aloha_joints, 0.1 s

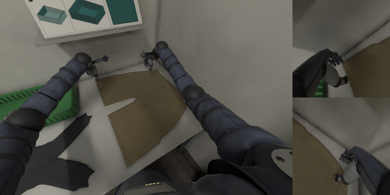R joints 64 13 -26 51 31 -67 -1, 778 -202 454, 8 2 -100, 97 21 9, 47, tips 15 16 124, 21 78 125, 4 78 125, -12 79 122, -27 81 109. L joints 71 19 -60 61 31 -72 49, 757 164 452, 9 1 -100, -97 -21 -9, 47, tips 15 -16 124, 21 -78 125, 4 -78 125, -12 -79 122, -27 -80 109. Torso joints 598. Base. Head -14 49. Camera 126 -19 889, 64 -16 -75, -25 -97 0
[1.238, 0.327, -1.039, 1.070, 0.547, -1.259, 0.855, 0.49, 0.015, -0.016, 0.124, 0.021, -0.078, 0.125, 0.004, -0.078, 0.125, -0.012, -0.079, 0.122, -0.027, -0.080, 0.109, 1.114, 0.230, -0.448, 0.895, 0.541, -1.173, -0.010, 0.49, 0.015, 0.016, 0.124, 0.021, 0.078, 0.125, 0.004, 0.078, 0.125, -0.012, 0.079, 0.122, -0.027, 0.081, 0.109, 0.598, 0.000, 0.000, 0.000, -0.250, 0.851]

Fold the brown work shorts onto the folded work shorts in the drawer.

[1.259, 0.246, -1.038, 0.878, 0.563, -1.181, 0.788, 0.49, 0.015, -0.016, 0.124, 0.021, -0.078, 0.125, 0.004, -0.078, 0.125, -0.012, -0.079, 0.122, -0.027, -0.081, 0.109, 1.177, 0.231, -0.432, 0.699, 0.599, -1.123, -0.153, 0.49, 0.015, 0.016, 0.124, 0.021, 0.078, 0.125, 0.004, 0.077, 0.125, -0.012, 0.079, 0.122, -0.027, 0.080, 0.109, 0.598, 0.000, 0.000, 0.000, -0.251, 0.851]
